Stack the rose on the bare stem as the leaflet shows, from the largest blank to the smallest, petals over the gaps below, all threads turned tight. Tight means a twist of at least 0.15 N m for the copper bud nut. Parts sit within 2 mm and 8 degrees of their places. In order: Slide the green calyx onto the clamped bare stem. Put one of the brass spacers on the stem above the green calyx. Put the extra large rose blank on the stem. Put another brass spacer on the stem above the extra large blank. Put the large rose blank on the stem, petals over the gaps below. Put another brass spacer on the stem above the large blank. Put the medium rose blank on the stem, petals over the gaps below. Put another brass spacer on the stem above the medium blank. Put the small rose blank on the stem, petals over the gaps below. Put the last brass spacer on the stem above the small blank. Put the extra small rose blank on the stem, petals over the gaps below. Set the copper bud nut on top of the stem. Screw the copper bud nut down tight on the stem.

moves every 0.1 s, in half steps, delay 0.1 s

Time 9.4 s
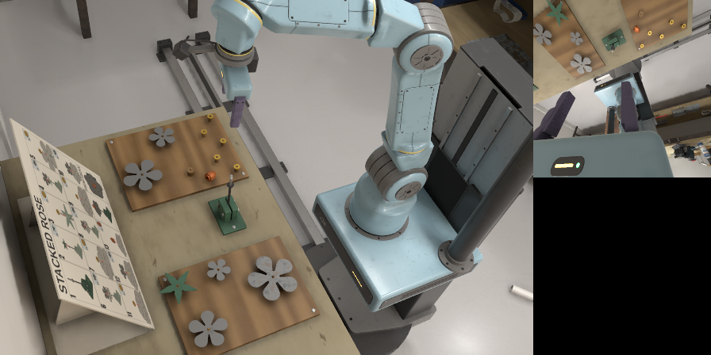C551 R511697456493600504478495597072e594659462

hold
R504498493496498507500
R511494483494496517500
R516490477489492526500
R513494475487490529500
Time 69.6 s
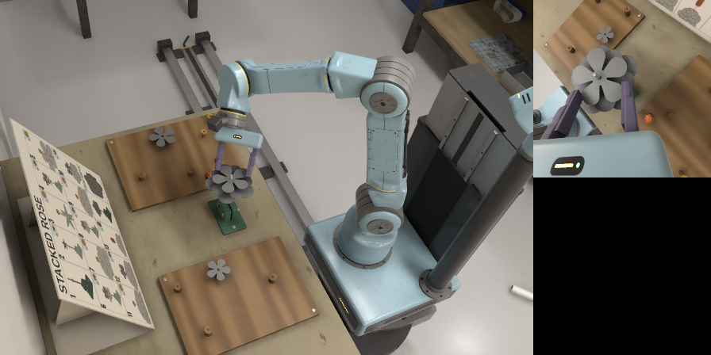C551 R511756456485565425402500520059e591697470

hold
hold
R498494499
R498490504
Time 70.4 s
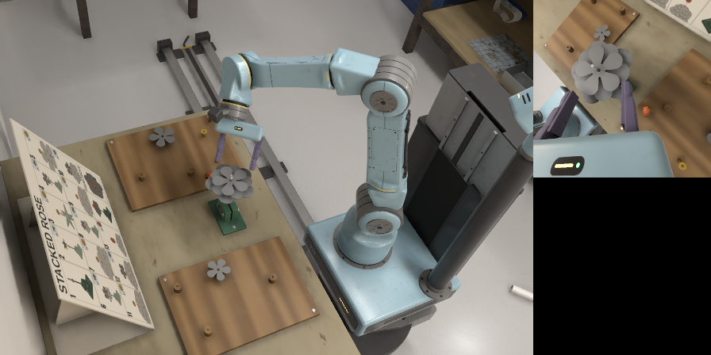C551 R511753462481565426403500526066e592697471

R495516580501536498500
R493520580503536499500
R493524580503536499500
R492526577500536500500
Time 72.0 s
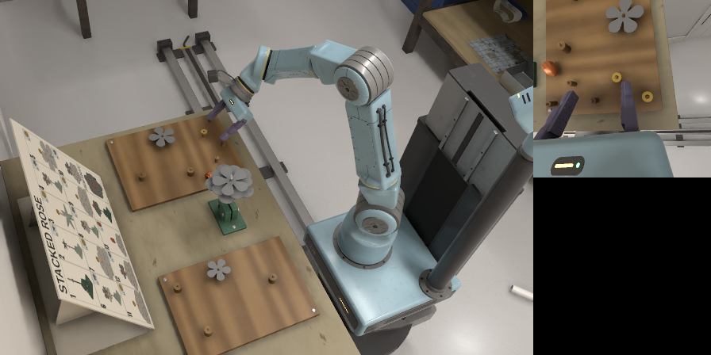C551 R503778514434566465453500588066e581701480

R487514491500500500460
R474528484500500500460
R472530484500500500460
R481520488
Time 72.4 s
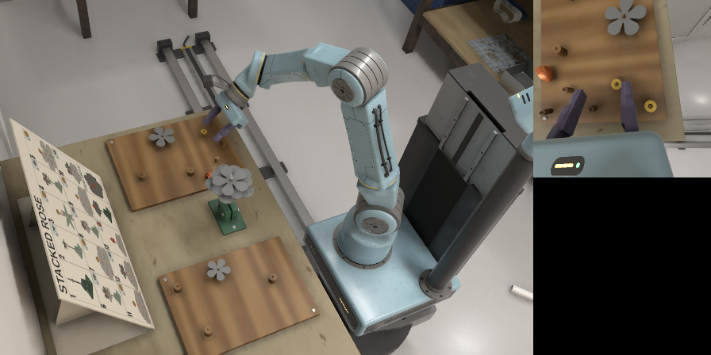C551 R499782512434567465453500588046e578702480

R493510492
hold
R501500498
hold
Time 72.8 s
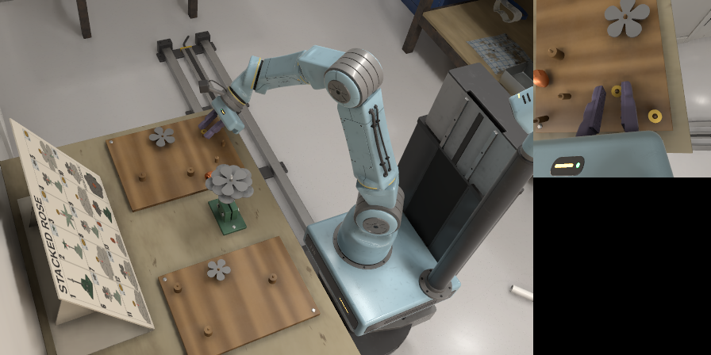C551 R497784511434566465453500588024e576702480

hold
hold
R500500500500500500485
hold
hold
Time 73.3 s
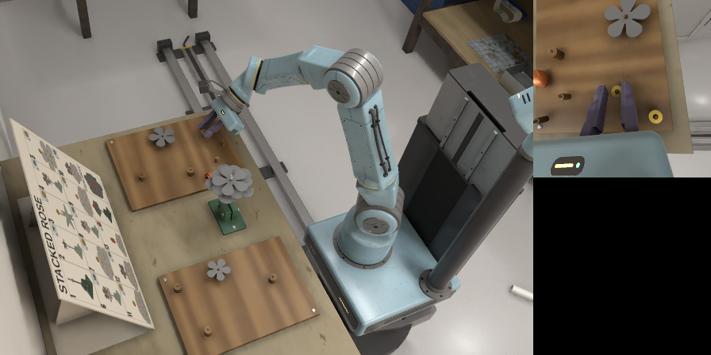C551 R497784511434566465453500588016e576702480

hold
hold
hold
R500494500
R502486501
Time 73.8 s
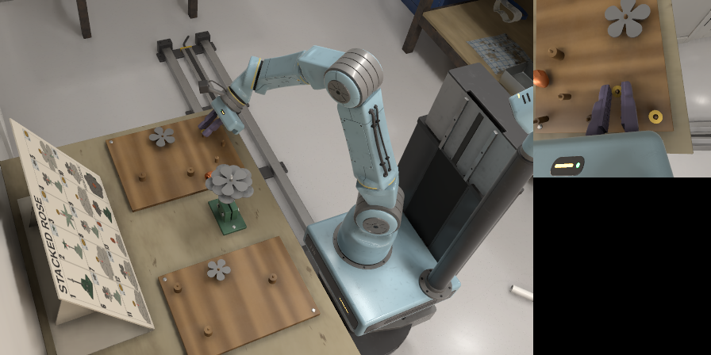C551 R497784511434566465453500588015e576702480

R503470495
R504448484
R508432466500498500500
R516430447500496500500
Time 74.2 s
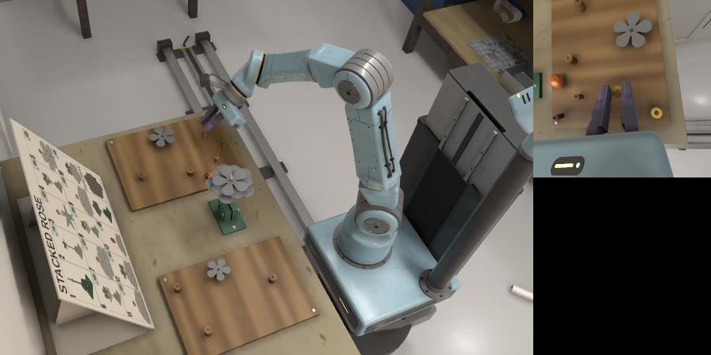C551 R498775508434566465453500588015e580700478

R521434430501494498500
R524442422501494498500
R525448416500494500500
R526452414
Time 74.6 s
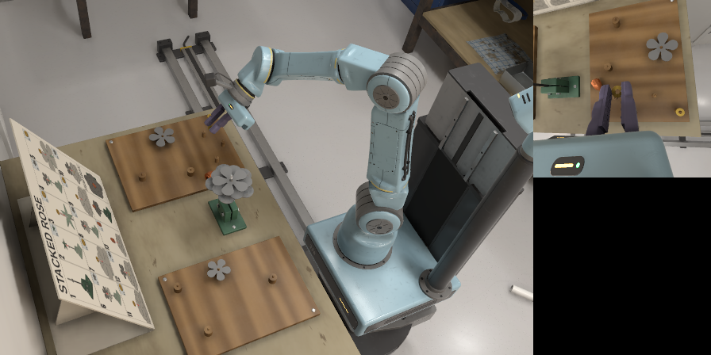C551 R503762493436567462449500586015e596696472

R524458414500496500500
R527462413500494500500
R527468413500494500500
R526472410500494500500
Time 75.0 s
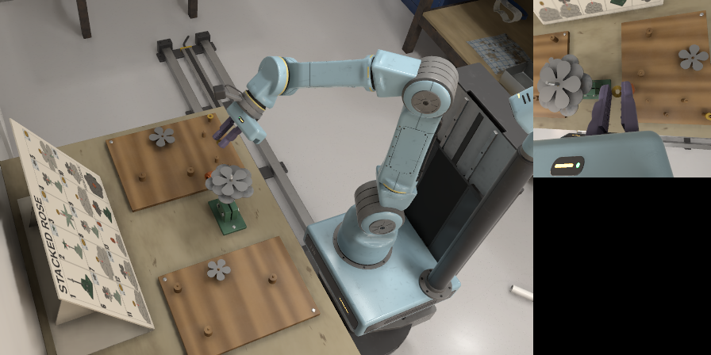C551 R508753474437566460446500584015e612694470

R525478412
R524488418500496500500
R522498435
R514510455
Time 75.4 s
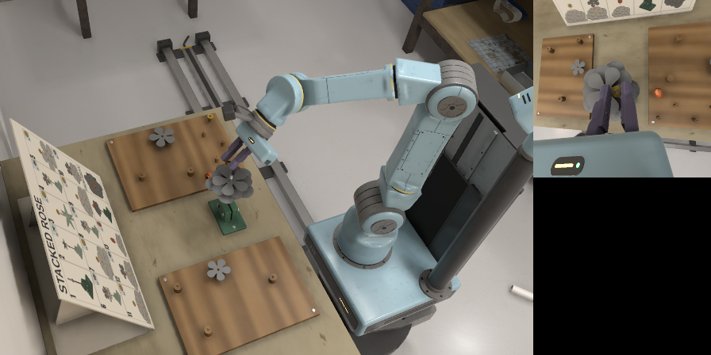C551 R513749455438566458444500583015e623695469

R507512479
hold
R501502498
hold
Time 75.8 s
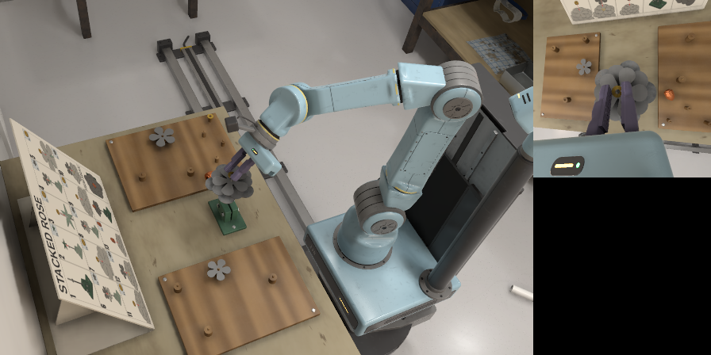C551 R515751451438566458444500583015e625695469

R500500500
hold
R499500502
R499502502
R500506500
R500512500
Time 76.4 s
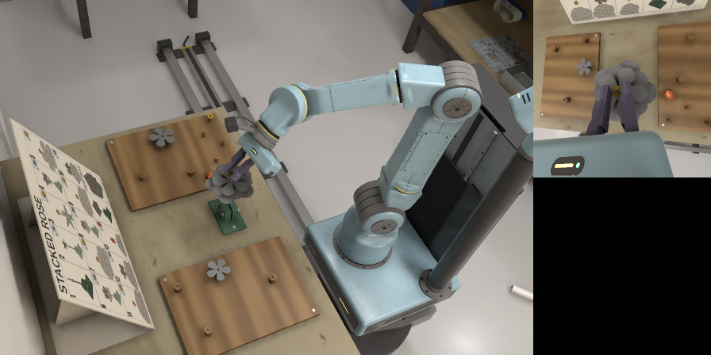C551 R515751451438566458444500583015e624695469

R500518500
R500518500
R500512500
R500506500
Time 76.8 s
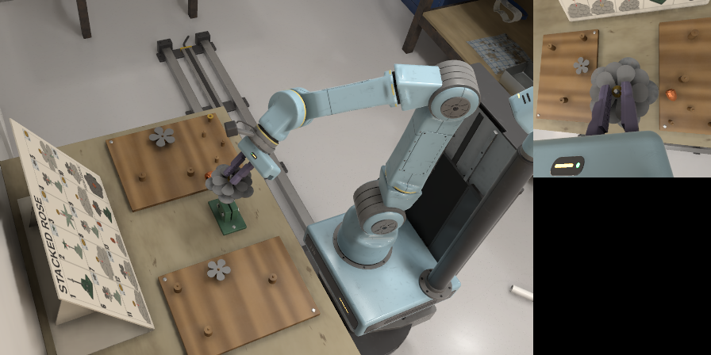C551 R515754451438566458444500583015e623695469

hold
hold
hold
R499500502500500500540
R499500502500500500540
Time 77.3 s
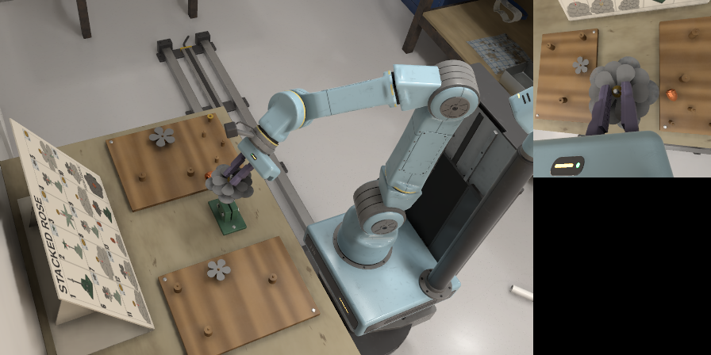C551 R515755451438566458444500583015e623695469

R499500502500500500540
R500500500500500500540
R500500500500500500530
hold
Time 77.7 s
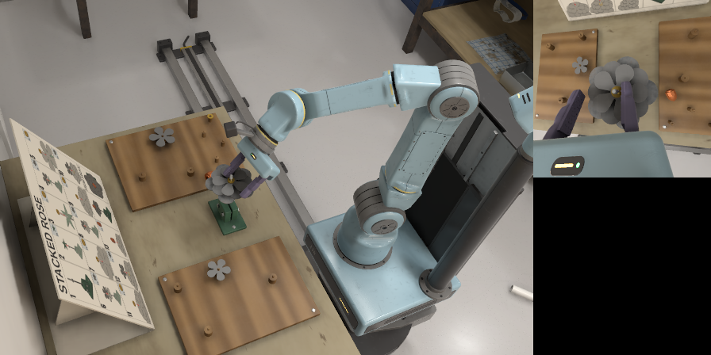C551 R515755451438566458444500583063e623695469

hold
hold
R500496500
R499492502
R496476507
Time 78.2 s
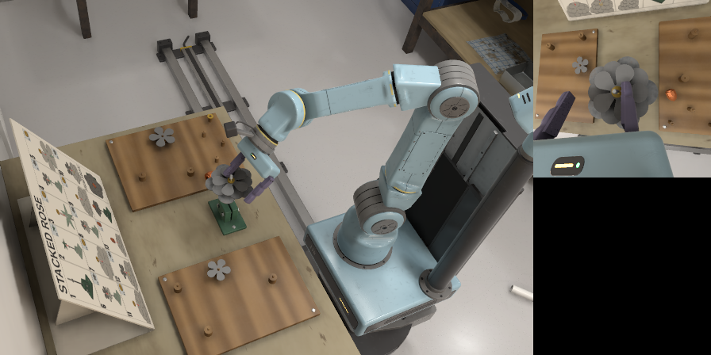C551 R515754451438566458444500583072e623695469

R489454517500504500500
R476448537500508500500
R459464562500510500500
R448490579499512502500
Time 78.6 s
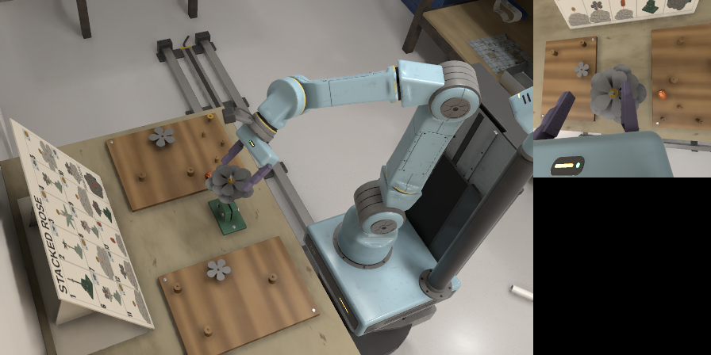C551 R512746456437566460446500584072e623695469

R443508583499514502500
R446522583499514502500
R446532583499514502500
R447538581499516502500
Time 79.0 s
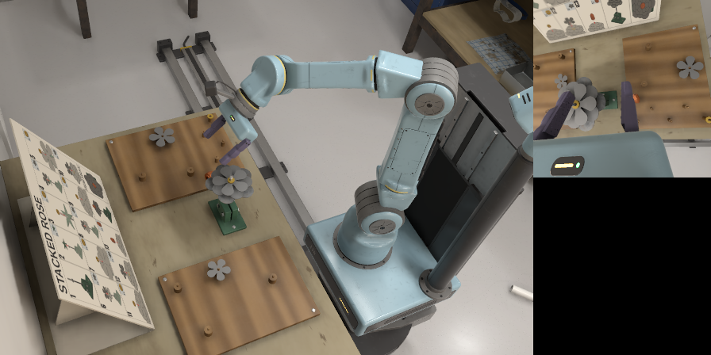C551 R501747473433566465454500589072e611694469

R447542576499516502500
R447544576501514503500
R448548574501514503500
R451550569499514502500
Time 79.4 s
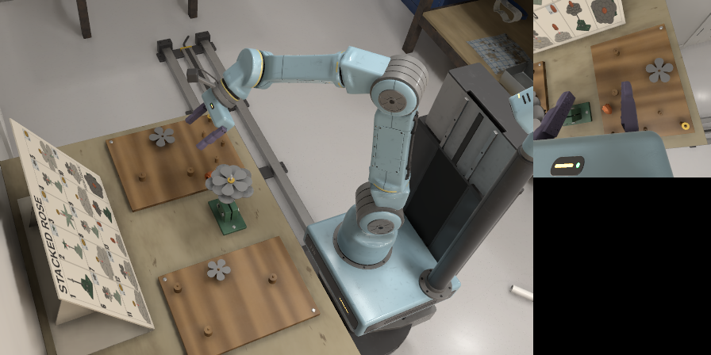C551 R489756491429565473464500593072e595696471

R449558568499514502500
R449558564499514502500
R452558554499512502500
R458556542499508502500
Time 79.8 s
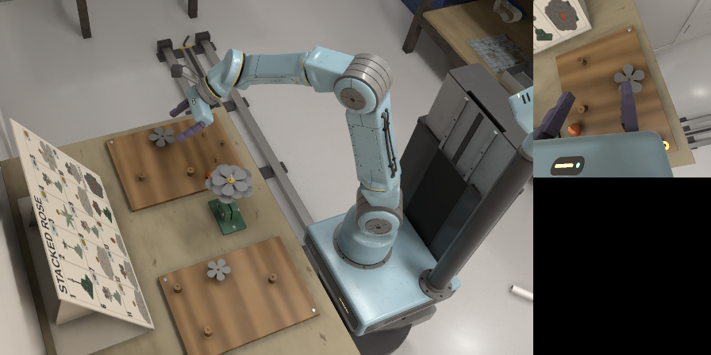C551 R478768505426564480474500597072e578701475

R469548525
R481530510
hold
hold
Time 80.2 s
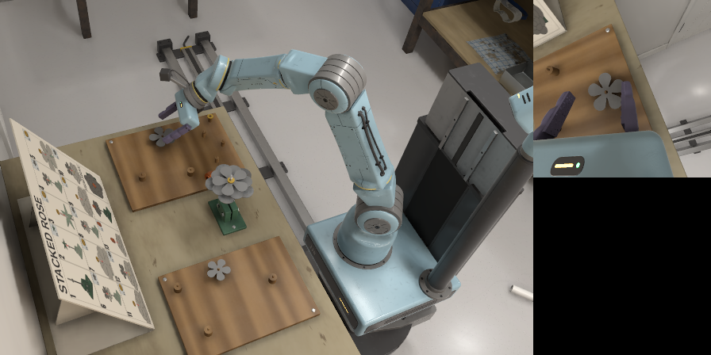C551 R471778512425563483478500597072e567706479

R501500498
hold
R496510498
R490524497
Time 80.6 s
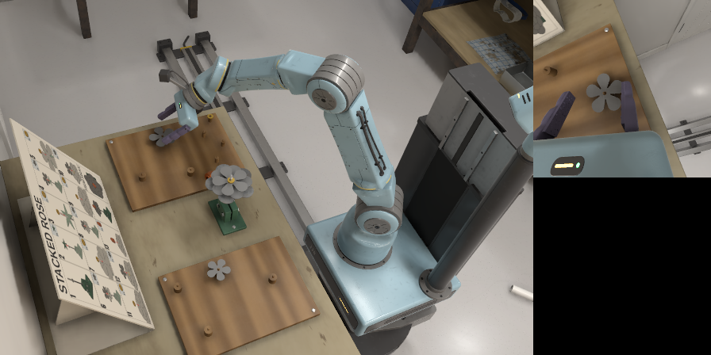C551 R471778512425563483478500597072e567706479

R488532496500502500500
R490526497
R495516497
R499506497
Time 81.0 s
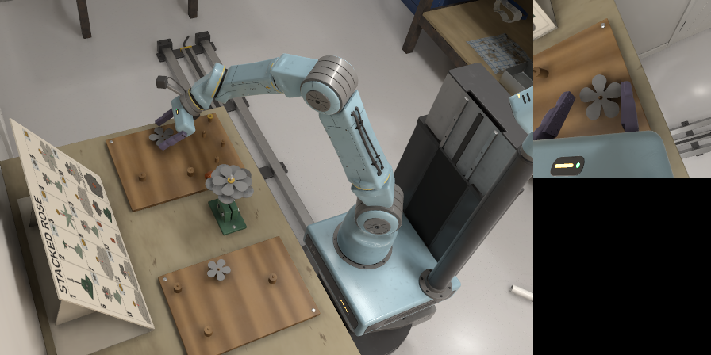C551 R469783511425563483479500598072e564708479

hold
hold
hold
R500500500500500500485
hold
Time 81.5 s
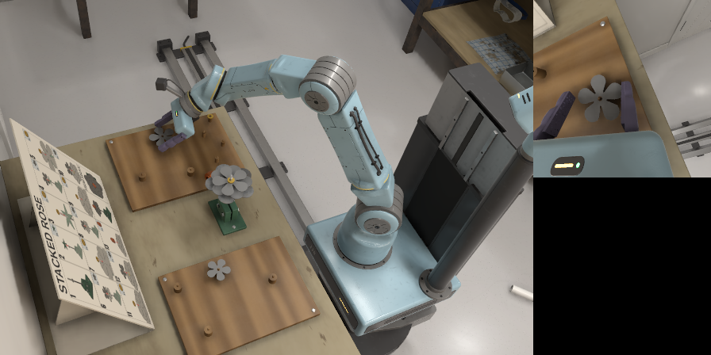C551 R469784511424563483479500598072e563708479

hold
hold
hold
hold
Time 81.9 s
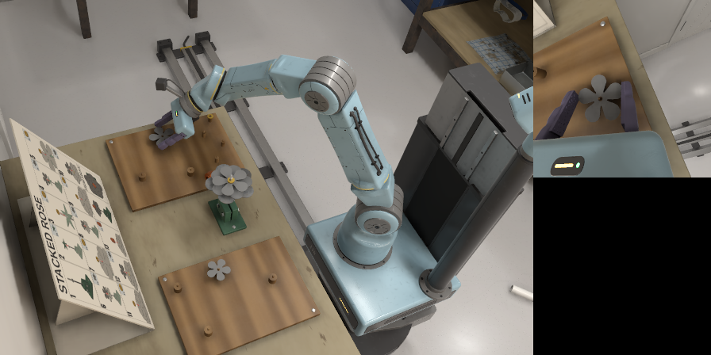C551 R469784511424563483479500598064e563708479

R500496500500500500490
R500486500
R503468495500498500500
R509448487500494500500
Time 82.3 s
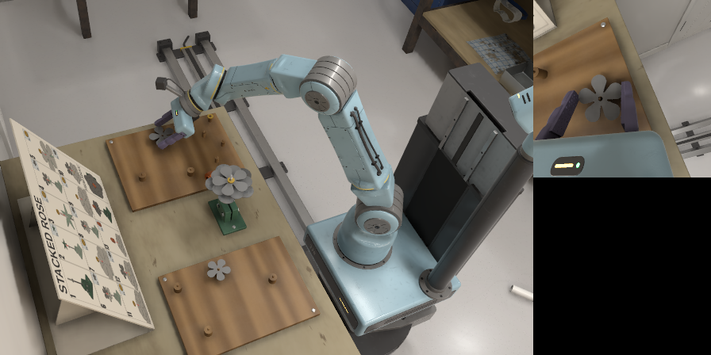C551 R469783511425563483479500598064e564708479

R519432472500490500500
R532426456500484500500
R541428442500480500500
R546436438500480500500
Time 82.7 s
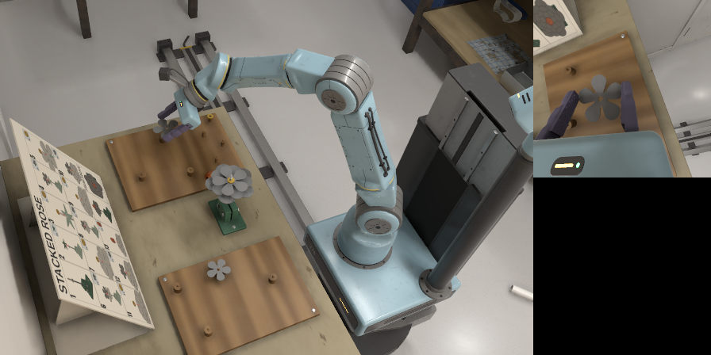C551 R473769504426563478471500596064e573703476

R548442433501480498500
R550446429501480498500
R551450427498480499500
R555454425498480499500
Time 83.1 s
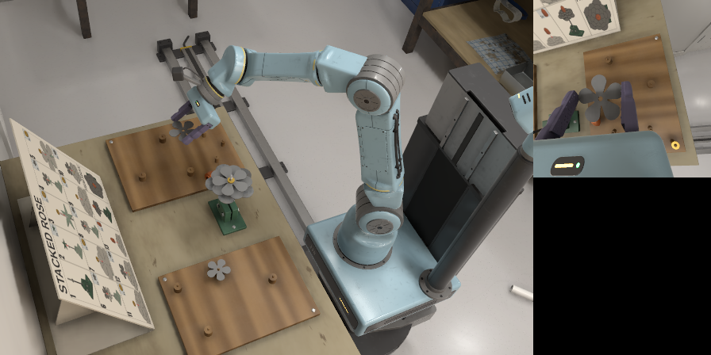C551 R483756490430564467457499590064e587698472

R555460425500478500500
R557464424500478500500
R559470420500478500500
R560478418500480500500
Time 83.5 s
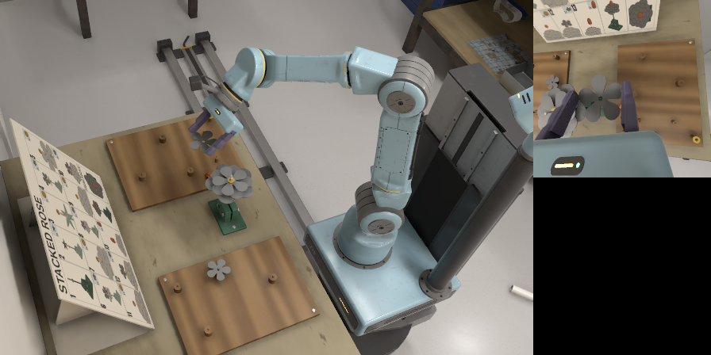C551 R495747474436563456444500583064e602695469

R554496426500482500500
R546514436498486499500
R534526452498492499500
R519530476
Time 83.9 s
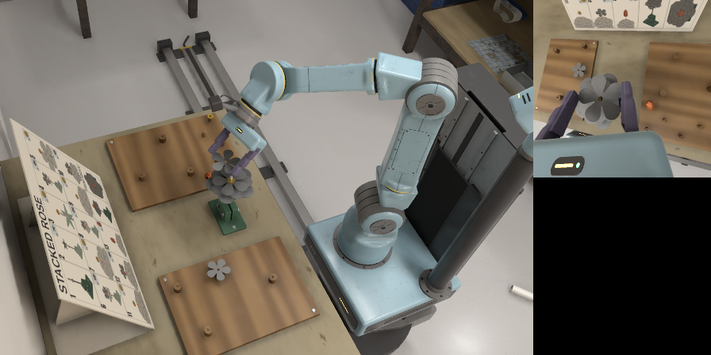C551 R507746458442563448433500575064e614694469

R506524492
hold
R500502500
hold
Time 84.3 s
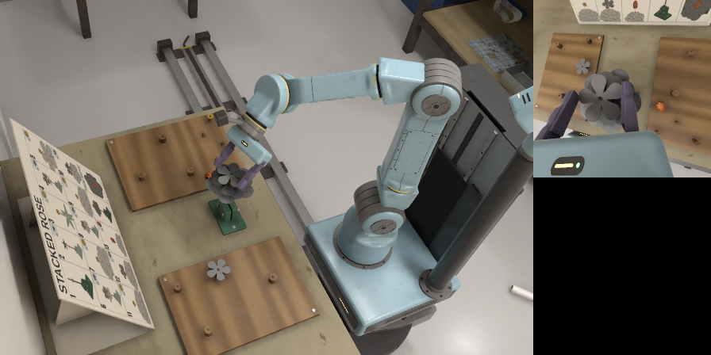C551 R509751454443563447432500574064e615694469

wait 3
R499504502
R499508502
R500514500
R500520500
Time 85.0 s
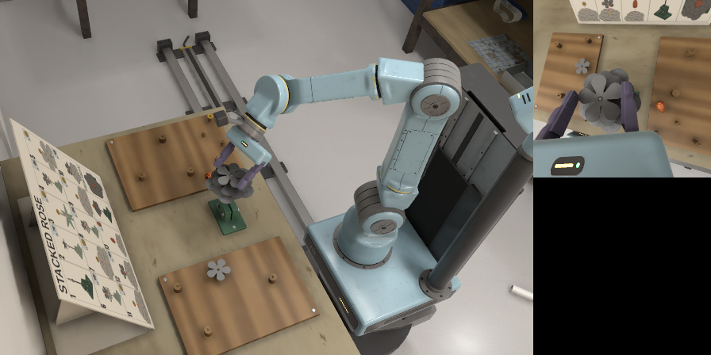C551 R509752454443563447432500574064e614694469

R500516500
R500510500
hold
hold
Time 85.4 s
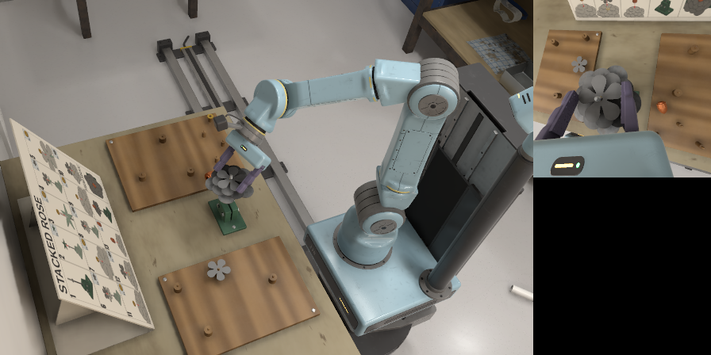C551 R509755454443563447432500574064e613694469

hold
R500500500500500500510
hold
R499500502
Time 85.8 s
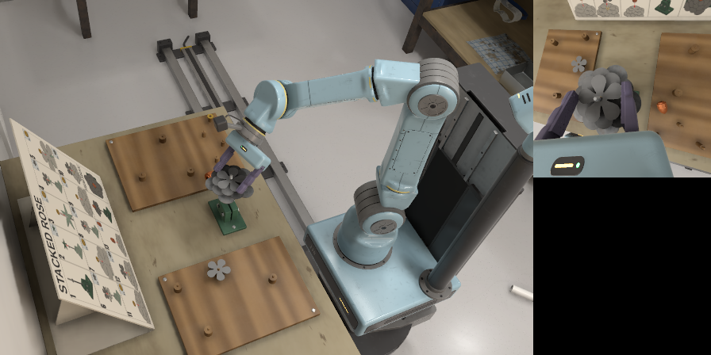C551 R509755454443563447432500574068e613694469

hold
R500496500
R500492500
R500482513
